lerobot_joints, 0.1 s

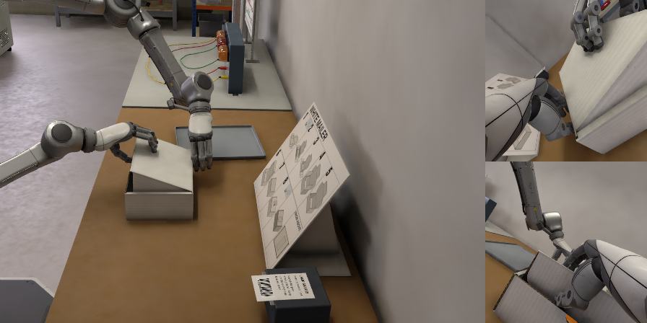R joints -2 12 -42 110 -38 -32 53, 544 -12 115, 58 31 -75, 74 19 65, 50, tips 13 17 134, 25 83 135, 6 83 135, -11 81 132. L joints 77 29 -122 60 17 32 56, 701 22 61, 10 -17 -98, -2 98 -17, 19, tips 16 -33 134, 25 -68 135, 6 -69 136, -12 -69 131. Torso joints 816. Base. Camera 695 -1351 779, 8 89 -46, 100 -7 5
{"right_j1.pos": -1.8, "right_j2.pos": 11.9, "right_j3.pos": -42.3, "right_j4.pos": 109.7, "right_j5.pos": -37.5, "right_j6.pos": -31.6, "right_j7.pos": 52.7, "right_grip.pos": 48, "right_thumb_x.pos": 13.2, "right_thumb_y.pos": 17.4, "right_thumb_z.pos": 133.6, "right_index_x.pos": 24.9, "right_index_y.pos": 82.8, "right_index_z.pos": 135.4, "right_middle_x.pos": 6.1, "right_middle_y.pos": 83.4, "right_middle_z.pos": 134.8, "right_ring_x.pos": -11.5, "right_ring_y.pos": 81.1, "right_ring_z.pos": 131.6, "left_j1.pos": 77.3, "left_j2.pos": 29.4, "left_j3.pos": -122.5, "left_j4.pos": 59.9, "left_j5.pos": 17.1, "left_j6.pos": 31.6, "left_j7.pos": 56.0, "left_grip.pos": 19, "left_thumb_x.pos": 15.6, "left_thumb_y.pos": -32.6, "left_thumb_z.pos": 134.2, "left_index_x.pos": 25.1, "left_index_y.pos": -67.9, "left_index_z.pos": 135.3, "left_middle_x.pos": 6.2, "left_middle_y.pos": -68.6, "left_middle_z.pos": 135.5, "left_ring_x.pos": -11.6, "left_ring_y.pos": -69.2, "left_ring_z.pos": 131.4, "t1.pos": 815.8, "forward.pos": 0.0, "left.pos": 0.0, "turn_left.pos": 0.0}

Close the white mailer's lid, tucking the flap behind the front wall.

{"right_j1.pos": -1.4, "right_j2.pos": 12.2, "right_j3.pos": -42.8, "right_j4.pos": 109.8, "right_j5.pos": -37.5, "right_j6.pos": -32.8, "right_j7.pos": 52.0, "right_grip.pos": 45, "right_thumb_x.pos": 13.2, "right_thumb_y.pos": 18.4, "right_thumb_z.pos": 133.1, "right_index_x.pos": 24.9, "right_index_y.pos": 82.8, "right_index_z.pos": 135.5, "right_middle_x.pos": 6.1, "right_middle_y.pos": 83.4, "right_middle_z.pos": 134.8, "right_ring_x.pos": -11.5, "right_ring_y.pos": 80.8, "right_ring_z.pos": 131.4, "left_j1.pos": 77.3, "left_j2.pos": 29.4, "left_j3.pos": -122.5, "left_j4.pos": 60.0, "left_j5.pos": 17.0, "left_j6.pos": 31.5, "left_j7.pos": 55.8, "left_grip.pos": 19, "left_thumb_x.pos": 15.3, "left_thumb_y.pos": -31.8, "left_thumb_z.pos": 134.4, "left_index_x.pos": 25.9, "left_index_y.pos": -68.2, "left_index_z.pos": 135.0, "left_middle_x.pos": 6.2, "left_middle_y.pos": -68.5, "left_middle_z.pos": 135.5, "left_ring_x.pos": -11.5, "left_ring_y.pos": -68.9, "left_ring_z.pos": 131.4, "t1.pos": 815.6, "forward.pos": 0.0, "left.pos": 0.0, "turn_left.pos": 0.0}
